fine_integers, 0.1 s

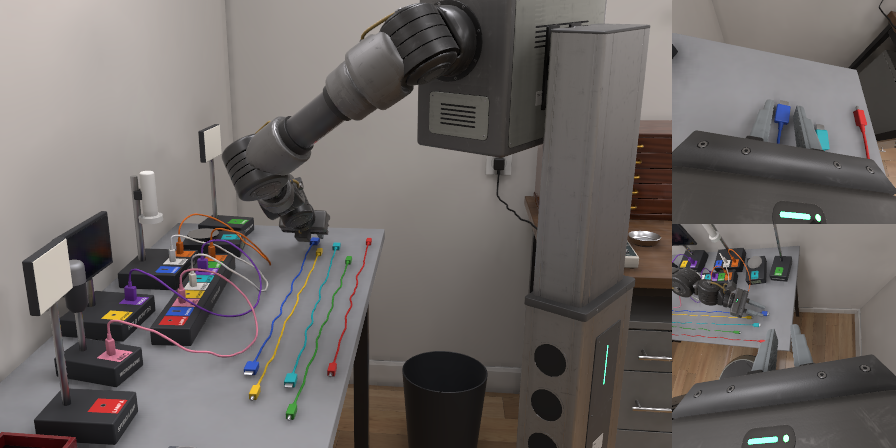R 539 -271 344, 45 54 -71, 77 -64 0, 20. L 589 -22 30, 41 -71 -57, -87 -50 0, 29. Base. Camera -653 1240 625, 65 -70 -31, -74 -67 -2
53864,-27071,34443,-23921,-11181,-9891,1976,58936,-2194,3035,21114,-12220,11005,2874,0,0,0

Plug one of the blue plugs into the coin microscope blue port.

53809,-27058,34454,-23917,-11184,-9894,1976,58945,-2447,2045,21073,-12257,11015,2875,0,0,3
